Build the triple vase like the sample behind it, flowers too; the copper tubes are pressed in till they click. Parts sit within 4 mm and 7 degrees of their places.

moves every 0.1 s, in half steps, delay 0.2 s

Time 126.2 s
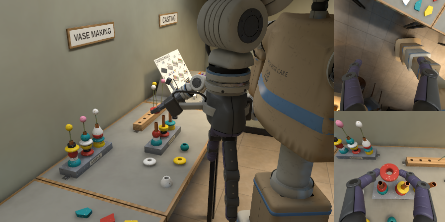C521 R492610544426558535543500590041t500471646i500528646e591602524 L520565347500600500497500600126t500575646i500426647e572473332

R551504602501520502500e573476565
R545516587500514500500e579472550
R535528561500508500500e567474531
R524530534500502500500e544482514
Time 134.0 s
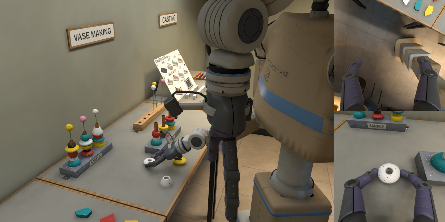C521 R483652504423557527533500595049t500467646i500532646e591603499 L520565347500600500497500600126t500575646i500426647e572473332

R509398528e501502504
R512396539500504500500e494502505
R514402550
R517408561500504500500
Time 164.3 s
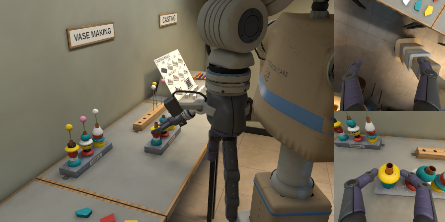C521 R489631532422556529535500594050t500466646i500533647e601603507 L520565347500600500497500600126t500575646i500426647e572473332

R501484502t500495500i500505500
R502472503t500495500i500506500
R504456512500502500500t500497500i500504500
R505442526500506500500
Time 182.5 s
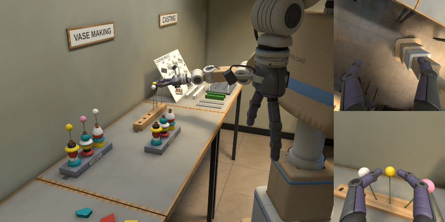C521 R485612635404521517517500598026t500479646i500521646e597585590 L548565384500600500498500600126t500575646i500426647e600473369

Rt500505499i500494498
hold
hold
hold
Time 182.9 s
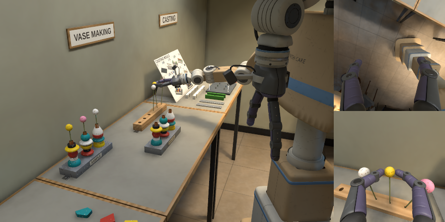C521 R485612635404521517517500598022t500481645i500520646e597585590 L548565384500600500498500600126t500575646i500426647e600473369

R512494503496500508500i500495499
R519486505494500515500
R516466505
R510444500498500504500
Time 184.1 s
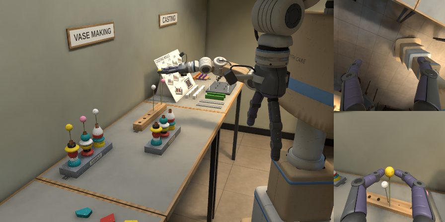C521 R494588619402515513514505599020t500482646i500518646e611593585 L548564384500600500498500600126t500575646i500426647e600473369

R503458396501488502500
R503460396500488500500
R502464395500488500500
R499468394498488501500
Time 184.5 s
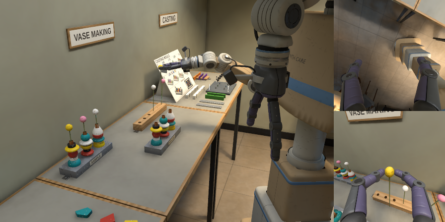C521 R495579598401515506506504600020t500482646i500518646e611596580 L548565384500600500498500600126t500575646i500426647e600473369

R495470392500488503500
R496472391501488502500
R495478392500490500500
R495482390500490500500
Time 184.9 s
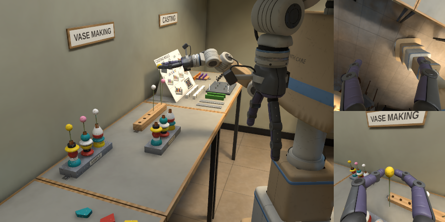C521 R494573575401515498499504600020t500482645i500518646e607598572 L548565384500600500498500600126t500575646i500426647e600473369

R494488391500490500500
R492494392500490500500
R491504398498492501500
R493512407498494501500
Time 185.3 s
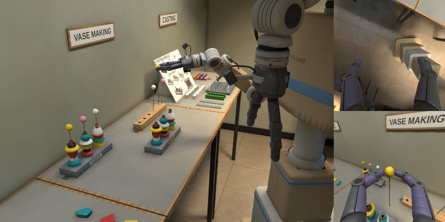C521 R491570549402515490491504600020t500482645i500518646e603601557 L548565384500600500498500600126t500575646i500426647e600473369

R496520430500496500500
R498522456
R500524477
R503520490
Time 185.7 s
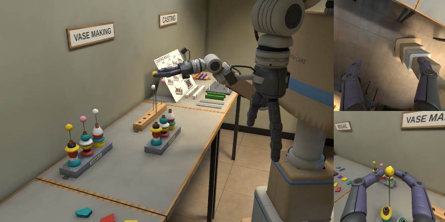C521 R490574534402515487488504599020t500482645i500518646e604602542 L548565384500600500498500600126t500575646i500426647e600473369

R503512500
R501508502
hold
R504500502
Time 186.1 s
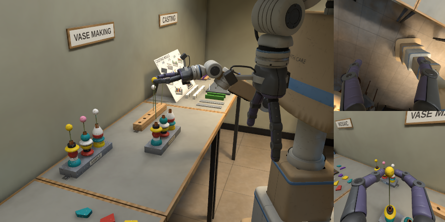C521 R489577532402515487488504599020t500482645i500518646e606602540 L548565384500600500498500600126t500575646i500426647e600473369

hold
R502498503
R500498503
R495506504500500497500
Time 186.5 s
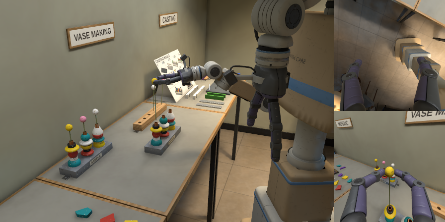C521 R490578532402515487488504599020t500482645i500518646e607602540 L548565384500600500498500600126t500575646i500426647e600473369

R492514503501500494500
R494520502
R500524503499500498500
R504540502
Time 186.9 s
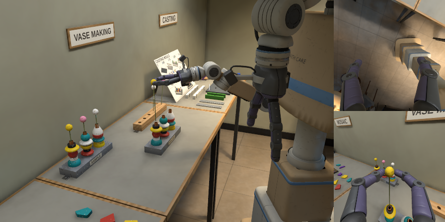C521 R488580532402517487488504599020t500482645i500518646e606602541 L548565384500600500498500600126t500575646i500426647e600473369

R504556502
R504572502
R504582502
R504580502
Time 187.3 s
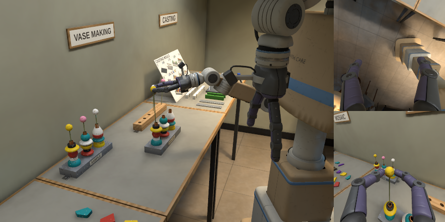C521 R488592532402518487488505599020t500482645i500518646e610603541 L548565384500600500498500600126t500575646i500426647e600473369

R504572502
R504556502
R504532502t500504499
R502512503
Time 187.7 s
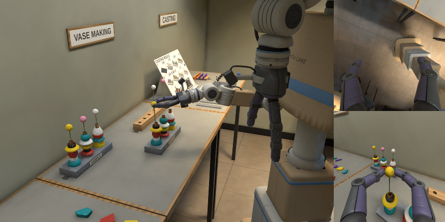C521 R488608532402517487488505599020t500482645i500518646e614603541 L548565384500600500498500600126t500575646i500426647e600473369

hold
hold
hold
hold
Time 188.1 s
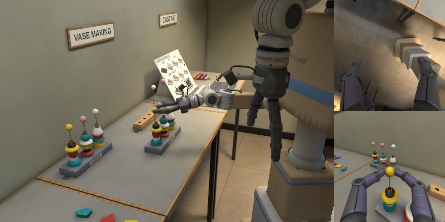C521 R489609532402518487488505599019t500483645i500518646e614603542 L548565384500600500498500600126t500575646i500426647e600473369

hold
R501498504
hold
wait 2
Rt500502500i500498500
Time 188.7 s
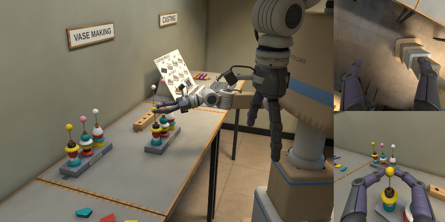C521 R488610533402518487488505599019t500483645i500518646e614603542 L548565384500600500498500600126t500575646i500426647e600473369

R502500503t500499500i500499500
R504500502t500498500i500502500
R507500502t500496500i500504500
R515498503t500493500i500507500e511502507
R528496506e522502508
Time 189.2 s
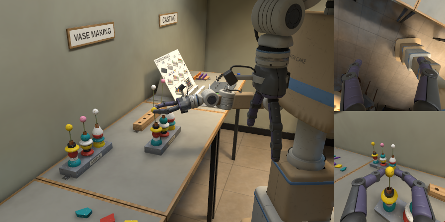C521 R489610533402518487488505599022t500481646i500519646e614603542 L548565384500600500498500600126t500575646i500426647e600473369

R543496512i500503500e536502510
R553498522500502500500t500498500i500501500e548500513
R555500551500508500500e553498519
R553500581500514500500e550498525
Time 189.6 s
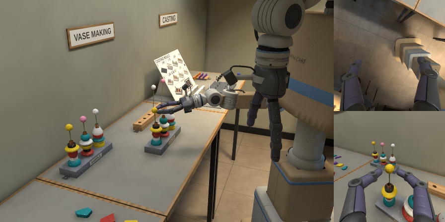C521 R496610535402518488488504599034t500475646i500525647e622604544 L548565384500600500498500600126t500575646i500426647e600473369

R542500599500520500500
R534500605502524499500
R526500609502528499500
R522502612502530499500
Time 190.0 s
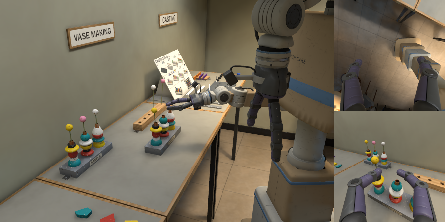C521 R505610551402518498499504600035t500474646i500525647e631603549 L548565384500600500498500600126t500575646i500426647e600473369

R516502612502532499500
R512502610502534499500
R509502612502536499500
R508502611502536499500
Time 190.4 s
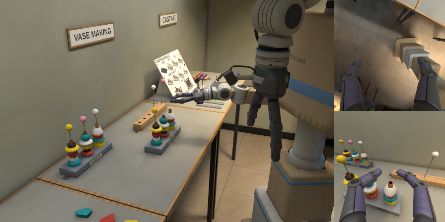C521 R509611577404519522523503597035t500474646i500525647e632603550 L548565384500600500498500600126t500575646i500426647e600473369

R505502610502536499500
R503502612500536497500
R499500612500534497500
R494500613502534499500
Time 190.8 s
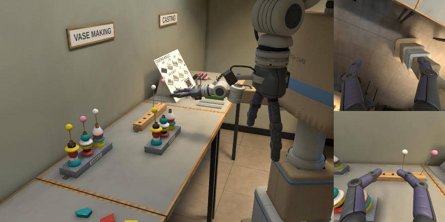C521 R510612598412520542544502590035t500474646i500525647e624604550 L548565384500600500498500600126t500575646i500426647e600473369

R492502613502532499500
R489502610502528499500
R484500609502524499500e432486543
R480498602500520500500e431480548
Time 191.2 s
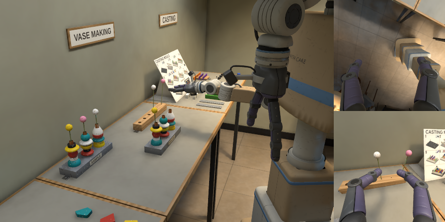C521 R509613625425520563564501576035t500474646i500525647e612603555 L548565384500600500498500600126t500575646i500426647e600473369

R479498580499514498500e445480543
R480498559
R485498537
R490496523
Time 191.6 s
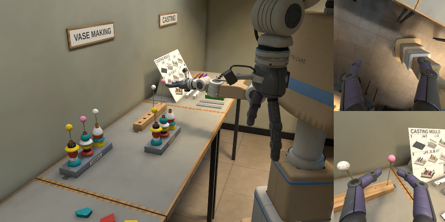C521 R504613642432521570572500569035t500474646i500525647e601599564 L548565384500600500498500600126t500575646i500426647e600473369

R493496511
R495496506
R497498502
hold
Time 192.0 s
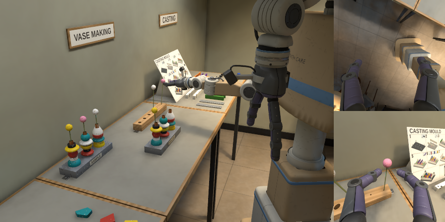C521 R503613646432521570572500569035t500474646i500525647e598598566 L548565384500600500498500600126t500575646i500426647e600473369

R502496499
hold
hold
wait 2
R503498498
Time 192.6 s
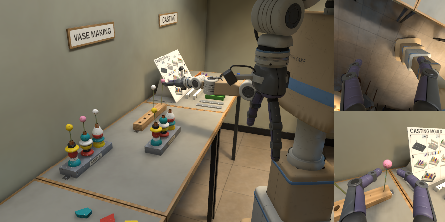C521 R502613646432521570572500569035t500474646i500525647e598598566 L548565384500600500498500600126t500575646i500426647e600473369

hold
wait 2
R486492508
R471488518
R470488521
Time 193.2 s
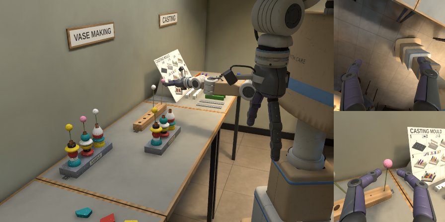C521 R501613646432521570572500569035t500474646i500525647e597597567 L548565384500600500498500600126t500575646i500426647e600473369

R484494518
R493496511
hold
hold
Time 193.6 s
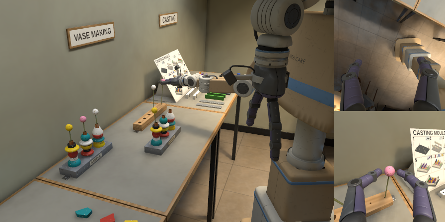C521 R496612650432521570572500569035t500474646i500525647e592594570 L548565384500600500498500600126t500575646i500426647e600473369

hold
Rt500505500i500494500
Rt500502500i500498500
Rt500504499i500494498
Rt500504500i500495500
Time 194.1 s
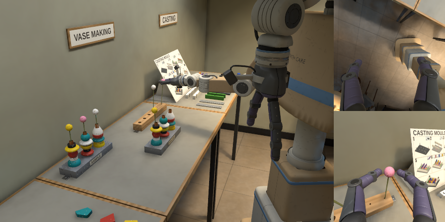C521 R496612650432521570572500569031t500476646i500523647e592594570 L548565384500600500498500600126t500575646i500426647e600473369

hold
Rt500503501
Rt500501499i500498499
Rt500502499i500495498
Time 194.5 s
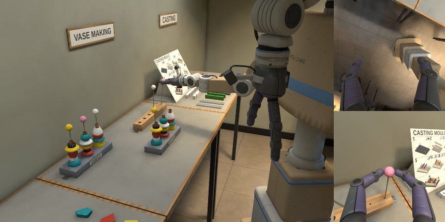C521 R496612650432521570572500569023t500480646i500519647e592594570 L548565384500600500498500600126t500575646i500426647e600473369

hold
Rt500505499i500494498
hold
Ri500495499
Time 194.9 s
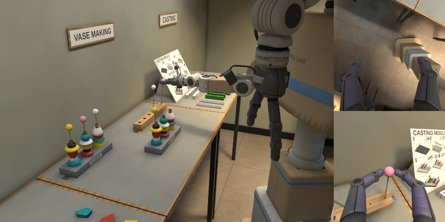C521 R496612650432521570572500569022t500480646i500518646e592594570 L548565384500600500498500600126t500575646i500426647e600473369

hold
R500496500502500499500i500494499
R484490499500500487500
R472480499500500477500
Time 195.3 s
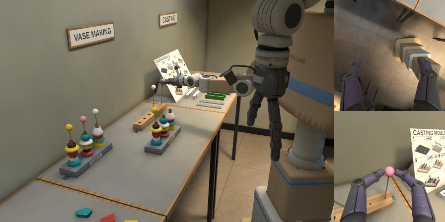C521 R496612650432521570572500569021t500481646i500518646e591594570 L548565384500600500498500600126t500575646i500426647e600473369

R478460497501500482500
R494440495
R504426482499498498500
R507424464500494500500
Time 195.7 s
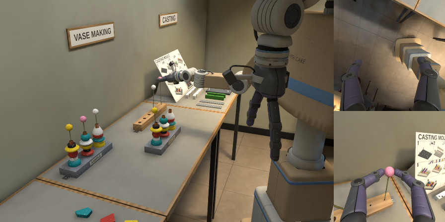C521 R492605650435528570571491570020t500481646i500518646e587591571 L548565384500600500498500600126t500575646i500426647e600473369

R508430435500488500500e516514485
R509434414500482500500e525518480
R509442404500478500500e526518478
R510448399500476500500e526518475
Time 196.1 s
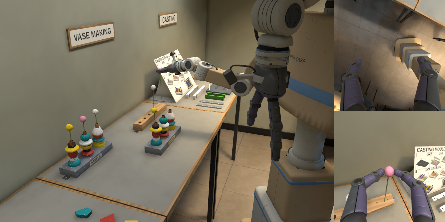C521 R493591638430529565566491575020t500481646i500517646e590594568 L548565384500600500498500600126t500575646i500426647e600473369

R510452396501472502500e524518476
R510456396501470502500e524516476
R510460396500470500500e520512477
R509464391500470500500e516510475
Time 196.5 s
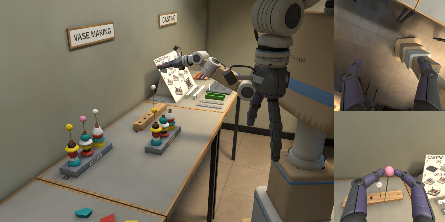C521 R494581616419529551551491586020t500481646i500517646e596598563 L548565384500600500498500600126t500575646i500426647e600473369

R509466391500468500500e511508471
R508470390498466501500e505506468
R508472390498468501500
R507476388500470500500
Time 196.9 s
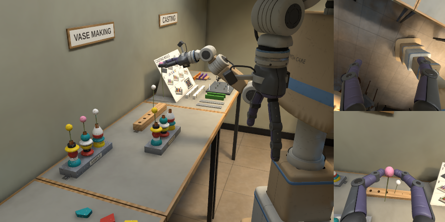C521 R496575594410529532531491595019t500481646i500517646e599600557 L548565384500600500498500600126t500575646i500426647e600473369

R508482387500472500500
R507488385498472501500
R507496388498476501500
R506506394500478500500
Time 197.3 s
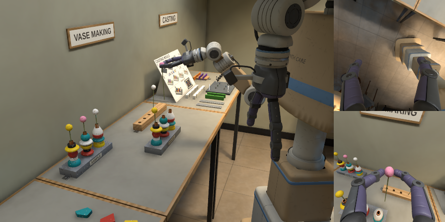C521 R497571571405528514512491599019t500481646i500517646e599601549 L548565384500600500498500600126t500575646i500426647e600473369

R506516419e526506459
R504522446498494501500e526504462
R505526471499498498500e522502473
R504520489
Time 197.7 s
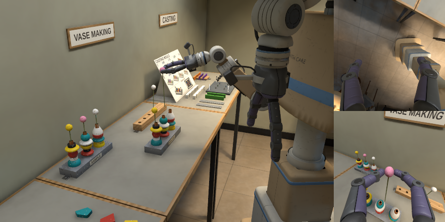C521 R498575552404528504502491600019t500481646i500517646e604602540 L548565384500600500498500600126t500575646i500426647e600473369

R502516499
R501510502
R502504503
hold
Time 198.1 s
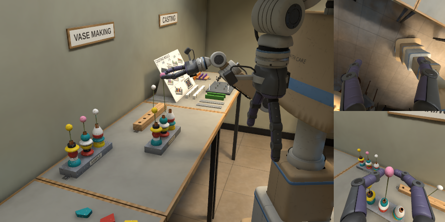C521 R498578551404529504502491600019t500481646i500517646e607602538 L548565384500600500498500600126t500575646i500426647e600473369

hold
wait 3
R502498503i500494498
R502498506
hold
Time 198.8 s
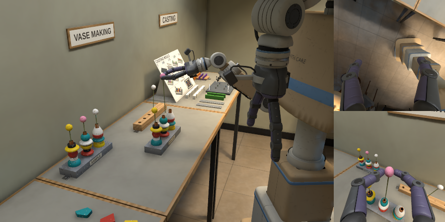C521 R498578551404529505502491600019t500481646i500517646e607602539 L548565384500600500498500600126t500575646i500426647e600473369

R502498503
hold
R501498502
R497502502497500502500
R492506503495500504500
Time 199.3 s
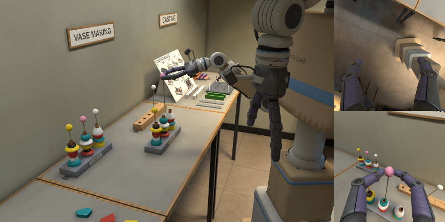C521 R498578551404529504502491600019t500481646i500517646e607602539 L548565384500600500498500600126t500575646i500426647e600473369

R494508502
R498508501
R501514502
R502522503
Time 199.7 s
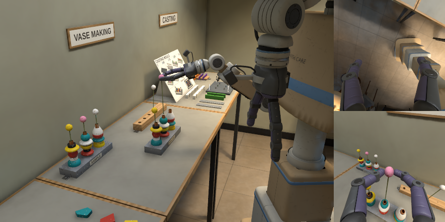C521 R496580551404528504502493600019t500481646i500517646e607602540 L548565384500600500498500600126t500575646i500426647e600473369

R504540502
R504558502
R504572502
R504582502
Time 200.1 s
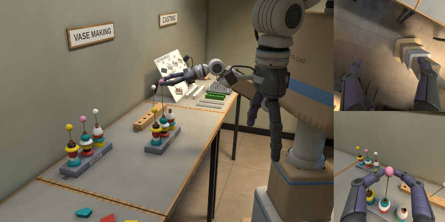C521 R496588551404528504502493600019t500481646i500517646e612603540 L548565384500600500498500600126t500575646i500426647e600473369

R504582502
R504574502
R504552502
R504532502
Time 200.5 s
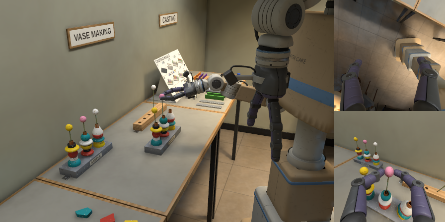C521 R496605552404528504502493600019t500481646i500516646e619603541 L548565384500600500498500600126t500575646i500426647e600473369

hold
R503502500
hold
R501498502
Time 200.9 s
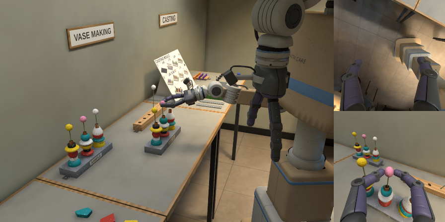C521 R497609551404528504502493600019t500481646i500516646e620603541 L548565384500600500498500600126t500575646i500426647e600473369

Rt500502500i500496499
R501498502t500501500i500499500
R503500500t500499500i500501500
R504500502t500497500i500503500
R507500502t500495500i500505500
R516498501t500493500i500508500
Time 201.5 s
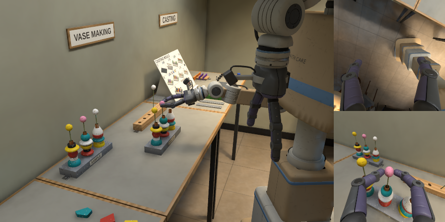C521 R497610551404528504502493600021t500480646i500518647e620603541 L548565384500600500498500600126t500575646i500426647e600473369

R526496500t500496500
R540496502i500504500
R549500510
R550500535498506501500
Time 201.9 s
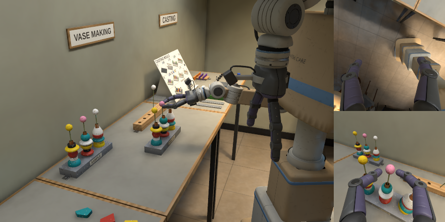C521 R501610551404528504502493600035t500474646i500525647e625603540 L548565384500600500498500600126t500575646i500426647e600473369

R542502561500512503500
R525504584498520504500
R508506598498526504500
R493504605498530504500
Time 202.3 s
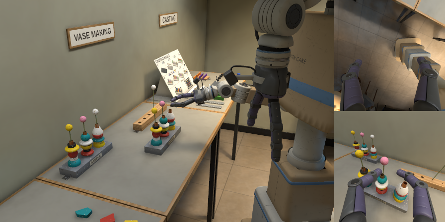C521 R510610562404526511510494599035t500474646i500525647e632603543 L548565384500600500498500600126t500575646i500426647e600473369

R485504608496532505500
R477502604496532505500
R473502602499532506500
R466502600499532506500
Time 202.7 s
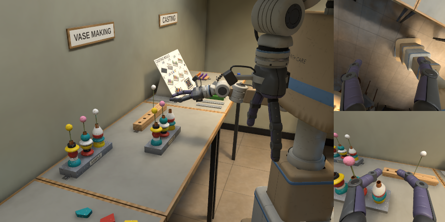C521 R507612585408524531531497595035t500474646i500525647e625603545 L548565384500600500498500600126t500575646i500426647e600473369

R461500596498532504500
R456500590497528502500
R456498580497522502500
R461498564500514503500
